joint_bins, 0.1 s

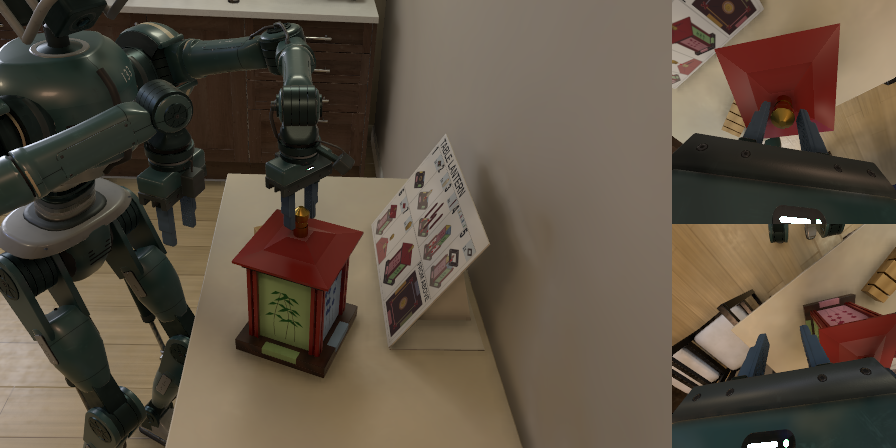R joints 105 41 -83 107 -73 102 -118, 410 -147 318, -1 1 -100, -13 99 2, 44. L joints 107 10 -97 68 -74 93 42, 527 26 285, 1 2 -100, -26 -96 -3, 38. Torso joints 415. Base. Camera 981 -742 895, -37 73 -57, 88 48 5

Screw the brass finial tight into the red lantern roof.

128 128 128 128 128 128 128 103 133 127 120 128 134 124 168 89 128 128 128 128
